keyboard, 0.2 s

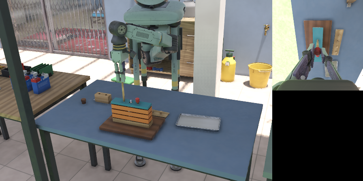R -103 550 1373, 0 100 -1, 42 1 91, 18. Base. Camera 826, -2 42 91, 100 6 0

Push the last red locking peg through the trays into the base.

> f20 x5
